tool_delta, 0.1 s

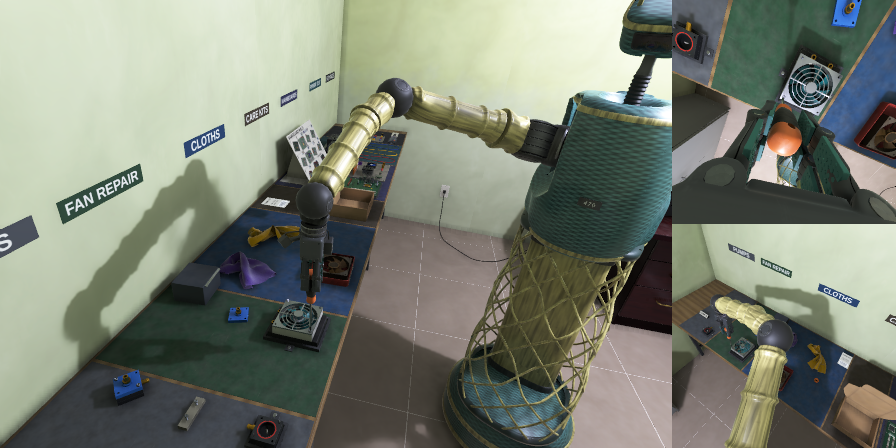R -28 619 813, 0 100 0, 9 0 100, 31. Base. Camera 858, 3 48 88, 100 -6 0

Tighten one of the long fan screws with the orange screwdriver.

R501501500500500448469 B500500500
